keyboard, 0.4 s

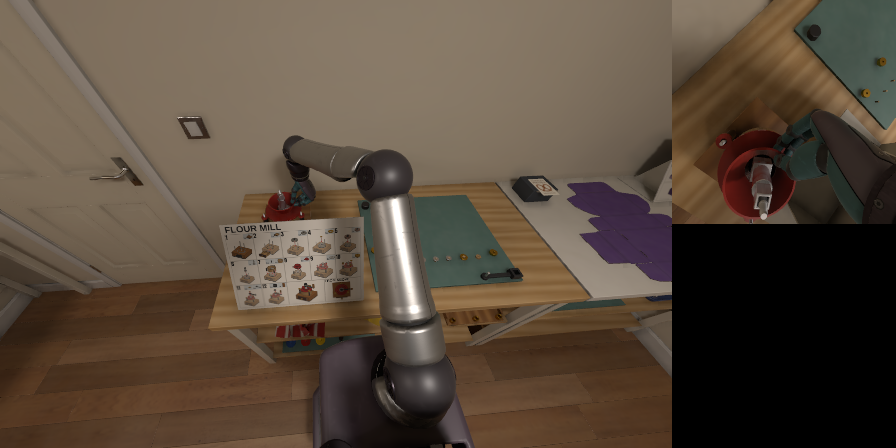R -154 589 614, -60 80 -6, 78 60 18, 0, tips 15 39 124, 23 52 125, 5 50 125, -10 43 55, -22 42 51. Base. Camera 758, 0 76 65, 100 0 0

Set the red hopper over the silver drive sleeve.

> s1 z22 thumb 0 -26 4 index 1 20 2 middle 1 24 4 ring 0 -2 4 little 0 -2 2
